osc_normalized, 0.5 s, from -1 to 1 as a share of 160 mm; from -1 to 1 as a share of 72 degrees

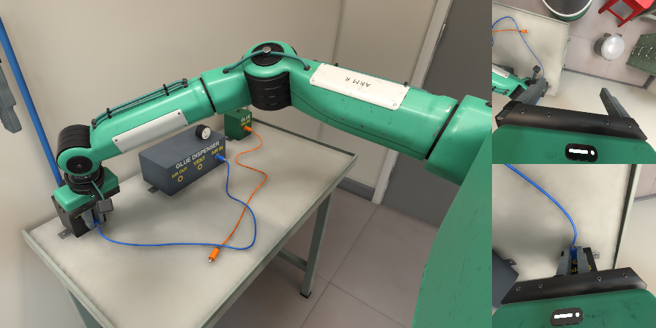R 757 -11 47, 22 -2 -97, 6 100 0, 12. L 584 172 391, 0 0 -100, 0 100 0, 110. Base. Camera 202 221 544, 46 -69 -56, -83 -56 3

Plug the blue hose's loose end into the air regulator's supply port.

[0.127, -0.012, 0.006, 0.004, -0.002, 0.001, 0.99, -0.004, 0.000, 0.002, 0.000, 0.000, 0.000, -1.00, -0.002, 0.000, 0.000]
